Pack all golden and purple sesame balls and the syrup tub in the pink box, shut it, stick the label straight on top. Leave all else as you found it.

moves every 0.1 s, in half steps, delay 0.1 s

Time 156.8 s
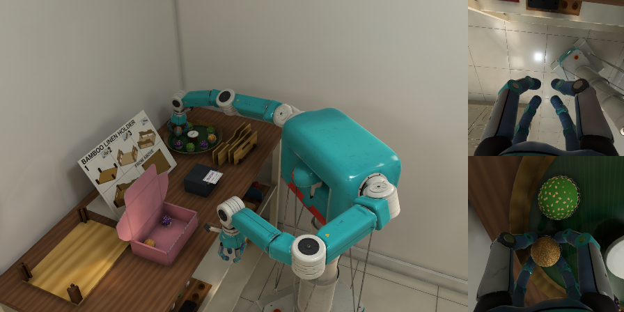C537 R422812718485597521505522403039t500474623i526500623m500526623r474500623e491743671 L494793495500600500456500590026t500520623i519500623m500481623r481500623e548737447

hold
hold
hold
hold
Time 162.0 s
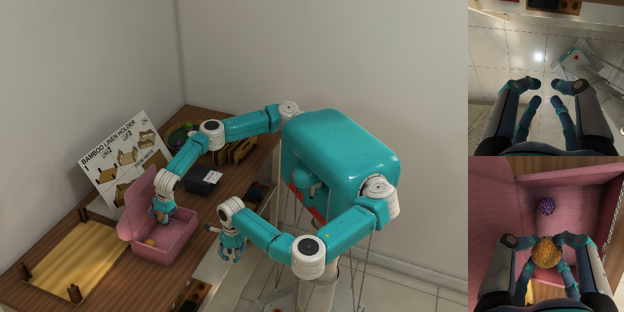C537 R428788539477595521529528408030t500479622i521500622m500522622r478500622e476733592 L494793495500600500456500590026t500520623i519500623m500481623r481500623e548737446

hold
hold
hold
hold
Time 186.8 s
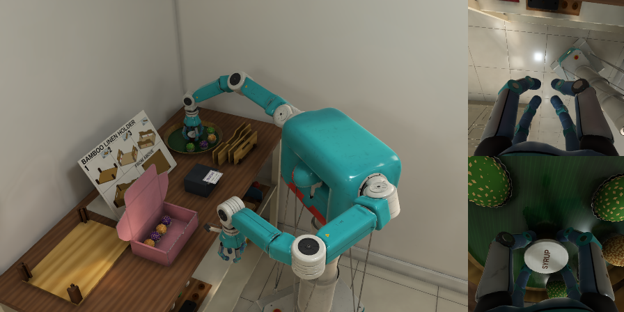C537 R443813705500600496549496413045t500471623i529500623m500529624r471500623e504726684 L494793495500600500456500590026t500520623i519500623m500481623r481500623e548737447

Rt500507498i492500498m500490497r509500497
Rt500509497i489500496m500487496r512500496
hold
Ri490500497
Rt500507498
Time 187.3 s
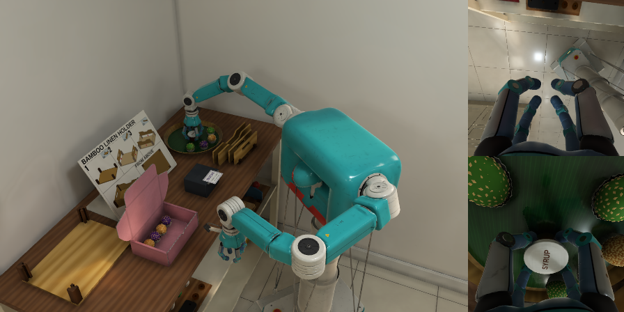C537 R443813705500600496549496413042t500473623i528500623m500528623r472500623e504726684 L494793495500600500456500590026t500520623i519500623m500481623r481500623e548737447

hold
hold
R502480499
R501462497
R503446484
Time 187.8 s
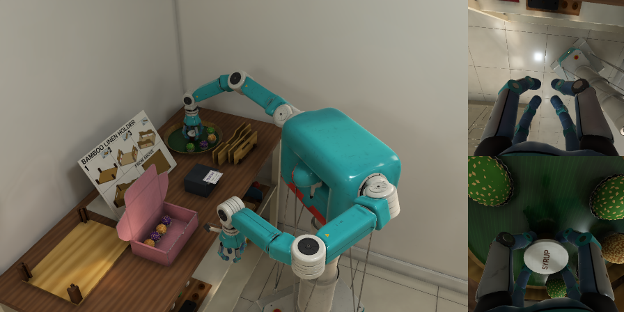C537 R443812705500600496549496413042t500473623i528500623m500528623r472500623e504725684 L494793495500600500456500590026t500520623i519500623m500481623r481500623e548737447

R507438466
R509442437497500499500
R513452412497502499500
R514462397
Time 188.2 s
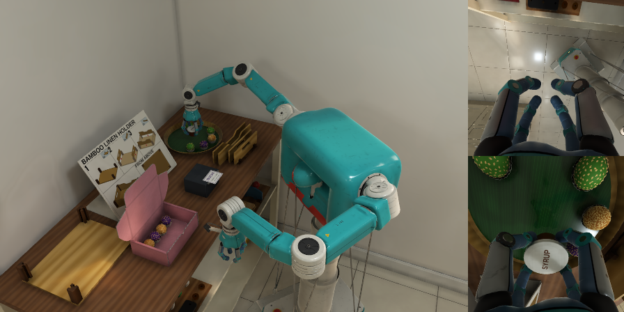C537 R444799695500600495548496413042t500473623i528500623m500528623r472500623e509717685 L494793495500600500456500590026t500520623i519500623m500481623r481500623e548737447

R515466393498502501500
R514470391
R515472393497502499500
R514474391497504499500
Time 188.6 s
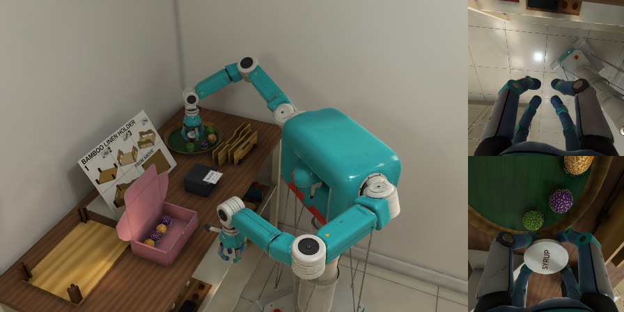C537 R447792672499600494547496412042t500473623i528500623m500528623r472500623e514711686 L494793495500600500456500590026t500520623i519500623m500481623r481500623e548737447

R512478392496504501500
R512480392
R512480390498502501500
R509480388498504501500
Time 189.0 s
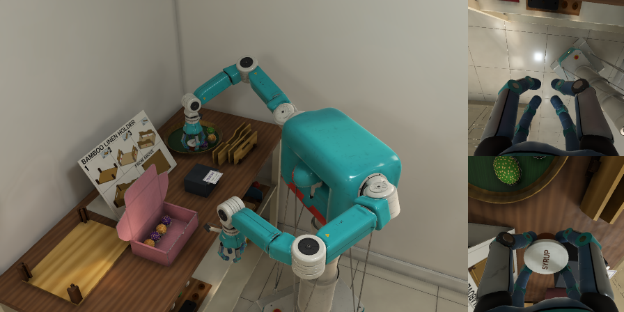C537 R449788648498600493545495411042t500473623i528500623m500528623r472500623e512711685 L494793495500600500456500590026t500520623i519500623m500481623r481500623e548737447

R507484389496504501500
R506486392e454516472
R506486392496502501500
R503486389
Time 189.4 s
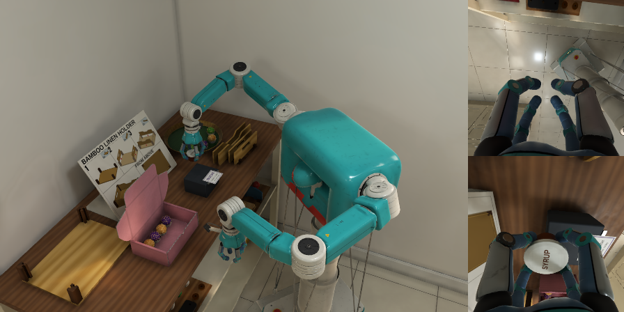C537 R451785625497600492544494410042t500473623i528500623m500528623r472500623e503714681 L494793495500600500456500590026t500520623i519500623m500481623r481500623e548737447

R501490389498502501500
R496490389498502501500
R496490389498502501500
R495492389496502501500
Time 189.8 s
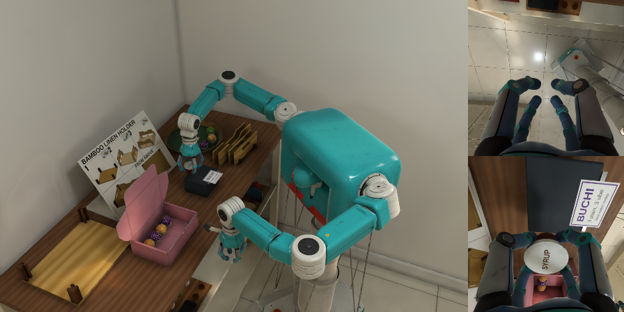C537 R450783600496599490542493410042t500473623i528500623m500528623r472500623e490720670 L494793495500600500456500590026t500520623i519500623m500481623r481500623e548737447

R491492391496502499500
R487494392
R484494391497502499500
R480494390
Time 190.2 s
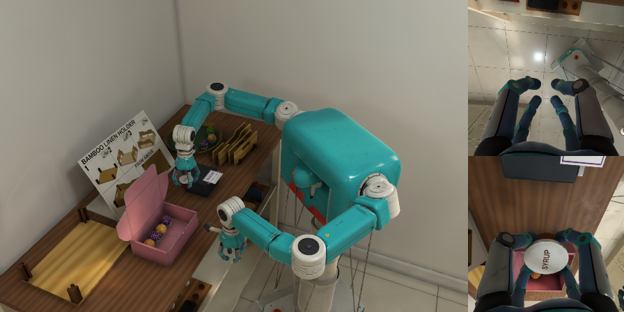C537 R448783577497599489541491409042t500473623i528500623m500528623r472500623e479725653 L494793495500600500456500590026t500520623i519500623m500481623r481500623e548737447

R476494392496502501500
R473496393496504501500
R471498396496504499500
R470502403496504499500
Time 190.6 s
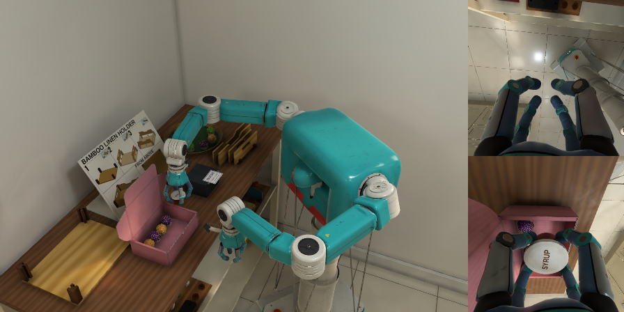C537 R442782553497599487539489408042t500473623i528500623m500528623r472500623e472728631 L494793495500600500456500590026t500520623i519500623m500481623r481500623e548737447

R471510413
R479524440498502501500
R490532465
R496522489
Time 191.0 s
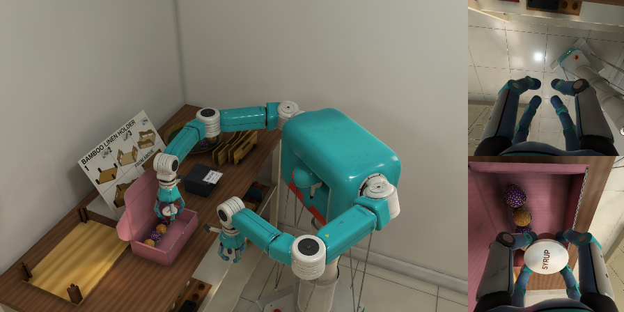C537 R437785538497599485537487408042t500473623i528500623m500528623r472500623e472731610 L494793495500600500456500590026t500520623i519500623m500481623r481500623e548737447

R499506498
hold
hold
R502518499
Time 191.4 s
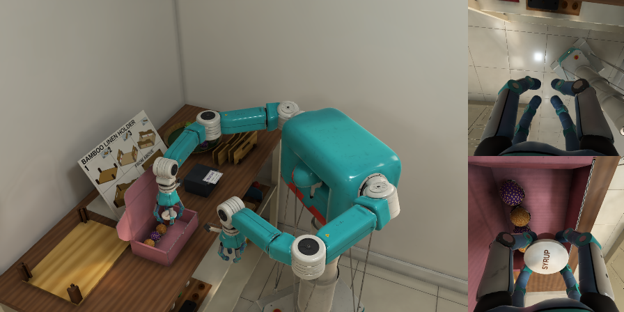C537 R436788536497599485537487408042t500473623i528500623m500528623r472500623e472733608 L494793495500600500456500590026t500520623i519500623m500481623r481500623e548737447

R501542496
R500562494
R501570491
R500568494
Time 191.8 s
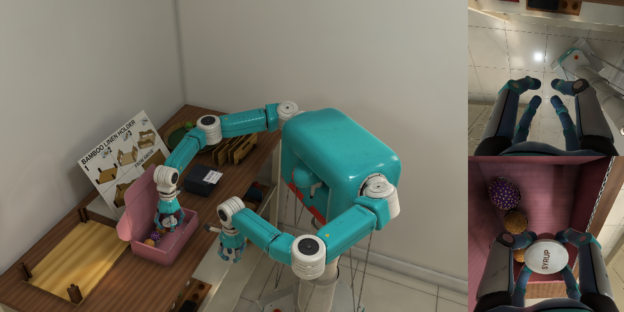C537 R436799535497599485537487408042t500473623i528500623m500528623r472500623e472737607 L494793495500600500456500590026t500520623i519500623m500481623r481500623e548737447

R501560496
R501544496
R501528497
R502510499
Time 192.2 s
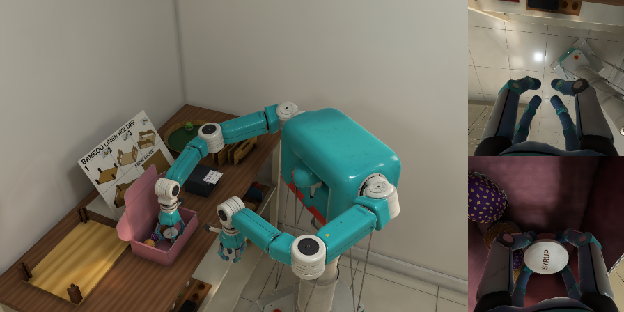C537 R435811533497599485537487408042t500473623i528500623m500528623r472500623e474744603 L494793495500600500456500590026t500520623i519500623m500481623r481500623e548737447

hold
hold
Rt500504499i495500499m500494498r505500499
R502498499t500501500i499500500m500499500r501500500
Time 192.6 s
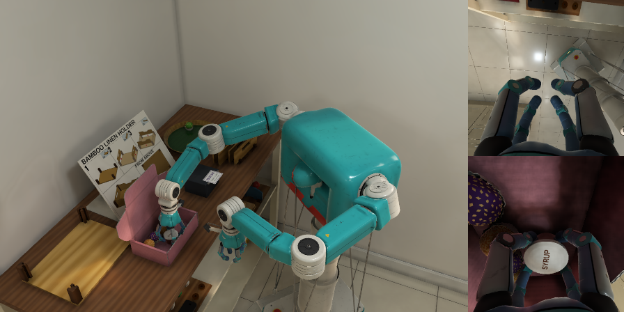C537 R435812533497599485537487408042t500473623i528500623m500528623r472500623e474745603 L494793495500600500456500590026t500520623i519500623m500481623r481500623e548737447

Rt500499500i501500500m500501500r499500500
Rt500497500i503500500m500503500r497500500
Rt500496500i504500500m500504500r496500500
R501496502t500492500i508500500m500507500r492500500
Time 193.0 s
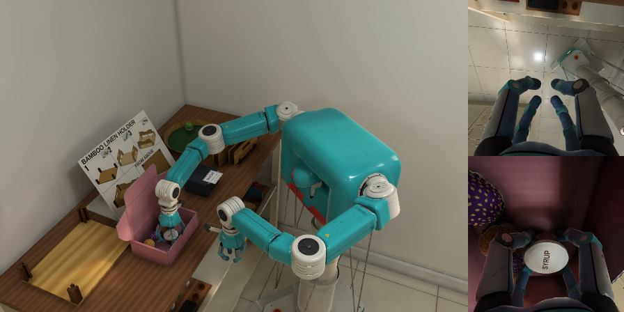C537 R435812533497599485537487408046t500471623i529500623m500530623r470500623e474745602 L494793495500600500456500590026t500520623i519500623m500481623r481500623e548737447

Rt500492500i508500500m500508500r492500500
hold
hold
hold
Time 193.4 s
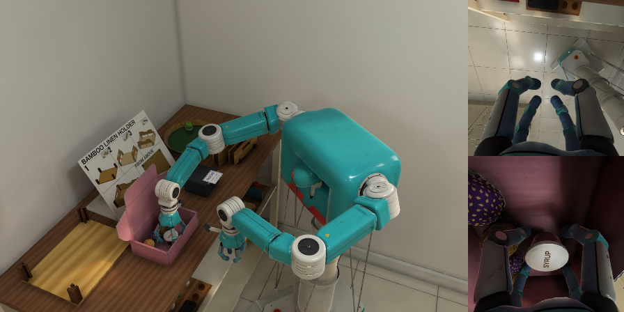C537 R435812533497599485537487408063t500462623i538500623m500538623r462500623e474745603 L494793495500600500456500590026t500520623i519500623m500481623r481500623e548737447

R503490501
R503476503
R502456506
R503436509
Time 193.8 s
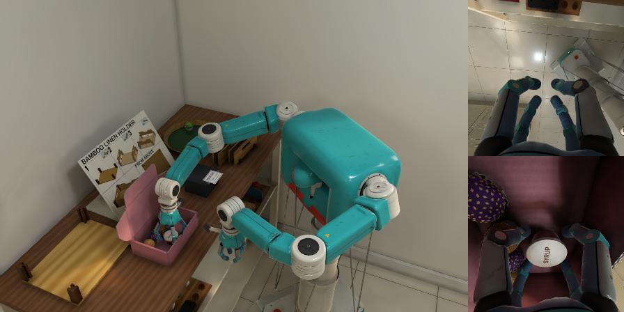C537 R435809534497599485537487408064t500462623i538500623m500539623r461500623e474744603 L494793495500600500456500590026t500520623i519500623m500481623r481500623e548737447

R513430529502500499500
R523436560506498498500
R530448585508498497500
R534462596508498497500e496462595
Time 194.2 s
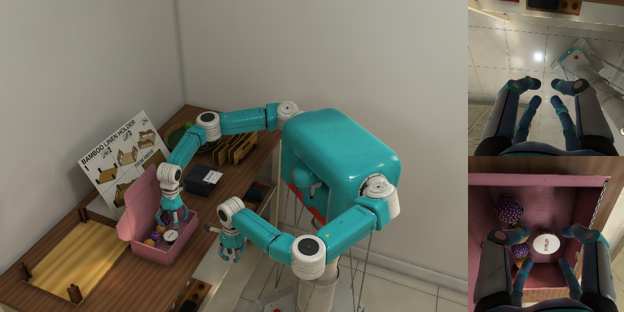C537 R438796542497599487538489408064t500462623i538500623m500539623r461500623e472737612 L494793495500600500456500590026t500520623i519500623m500481623r481500623e548737447

R536472602509498497500e504468594
R536478606509498497500
R532482608508498497500
R530490608508498497500
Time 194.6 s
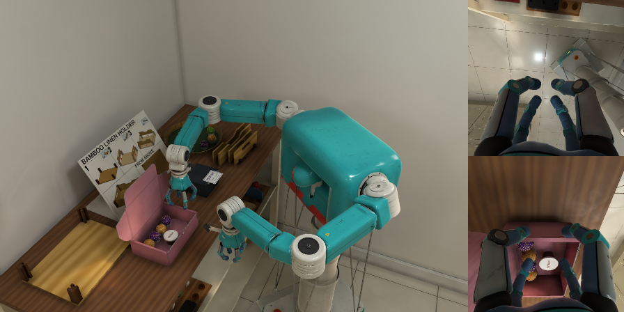C537 R446791565499600493539494408064t500462623i538500623m500539623r461500623e472730633 L494793495500600500456500590026t500520623i519500623m500481623r481500623e548736447

R528486607506498498500
R528488609506500498500
R524490610506500498500
R522494609506500498500
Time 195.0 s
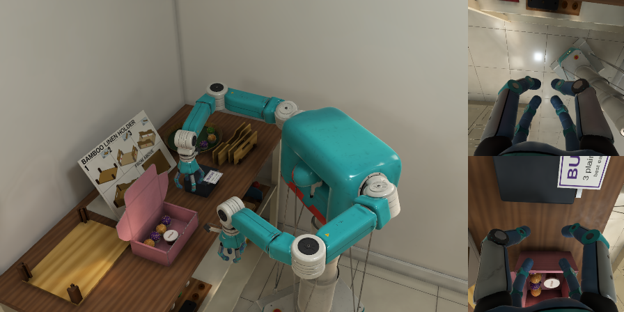C537 R451789588500600497539498408064t500462623i538500623m500539623r461500623e479726653 L494793495500600500456500590026t500520623i519500623m500481623r481500623e548737447

R522496609506500498500
R522494609506498498500
R520494610506498498500
R518494610
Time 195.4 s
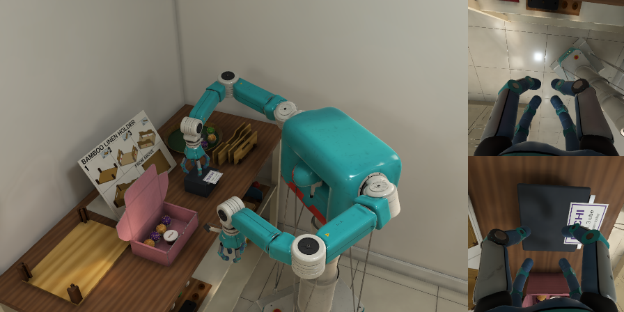C537 R456788611501600501540501408064t500462623i538500623m500539623r461500623e490720670 L494793495500600500456500590026t500520623i519500623m500481623r481500623e548737447

R517496608503500497500
R516496609505500496500
R516496609506498498500
R514496612506498498500
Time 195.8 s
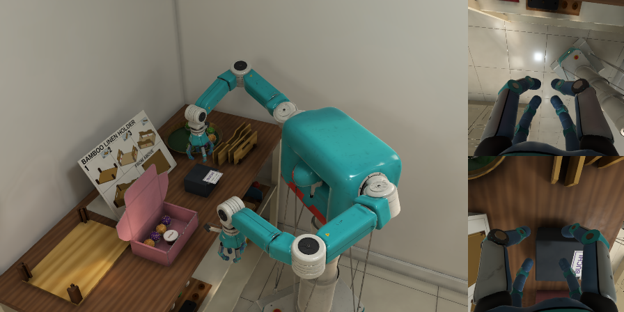C537 R459788635503600504540502408064t500462623i538500623m500539623r461500623e504713682 L494793495500600500456500590026t500520623i519500623m500481623r481500623e548737447

R514496612505500496500
R514496612505500496500
R512494610506498498500e550480514
R512494610506498498500e543486512
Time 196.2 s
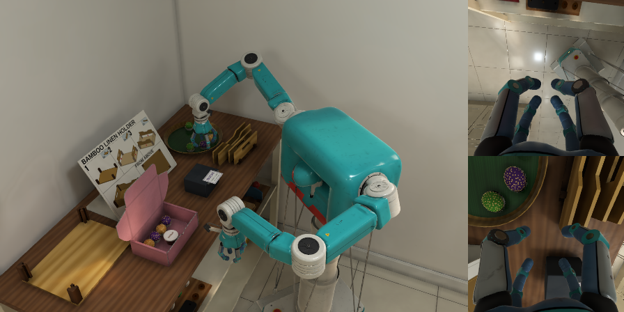C537 R462788659506600508541505409064t500462623i538500623m500539623r461500623e517707687 L494793495500600500456500590026t500520623i519500623m500481623r481500623e548737447

R511494609506498498500
R510496611508498497500
R511502609508498497500
R510506598506498498500
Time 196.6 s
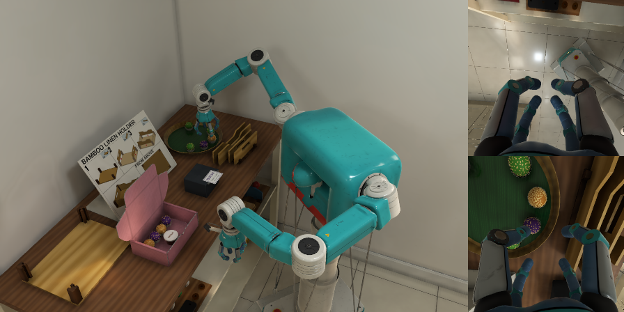C537 R464787680507599512542507410064t500462623i538500623m500539623r461500623e525704689 L494793495500600500456500590026t500520623i519500623m500481623r481500623e548737447

R509518580506498498500
R509534548
R504534522
R503516508
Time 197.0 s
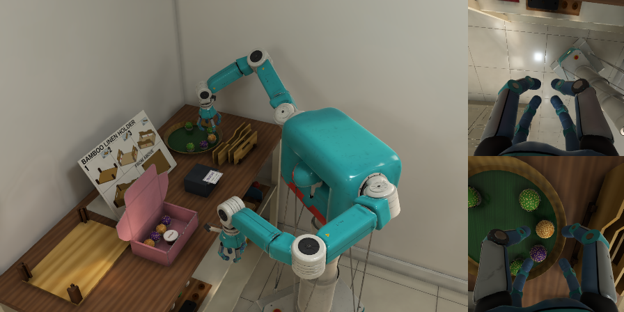C537 R466793697509599515544509411064t500462623i538500623m500539623r461500623e525704689 L494793495500600500456500590026t500520623i519500623m500481623r481500623e548737447

hold
hold
hold
R502522499t500502500i498500500m500497500r503500500
